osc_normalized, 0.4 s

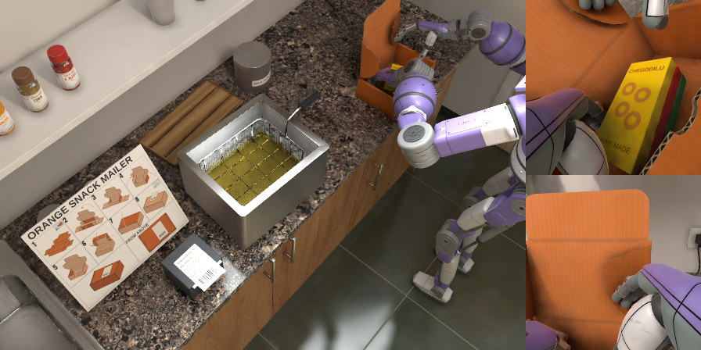R 477 -35 1043, 28 57 -77, 96 -16 23, 88, tips 15 -5 124, 21 98 125, 4 99 126, -13 99 122. L 468 80 926, 4 7 -100, -94 34 -1, 78, tips 13 2 124, 20 -91 125, 4 -92 125, -12 -93 122. Base. Camera -24 1239 2234, 37 -41 -83, -75 -66 -1

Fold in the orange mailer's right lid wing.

[-0.213, -0.274, 0.044, 0.003, 0.239, 0.172, -0.86, 0.000, 0.000, 0.000, 0.000, 0.000, 0.000, 0.000, 0.000, 0.000, 0.000, 0.000, 0.000, 0.000, 0.000, 0.000, 0.000, 0.000, 0.000, -0.56, 0.000, 0.000, 0.000, 0.000, 0.000, 0.000, 0.000, 0.000, 0.000, 0.000, 0.000, 0.000, 0.000, 0.000, 0.000]
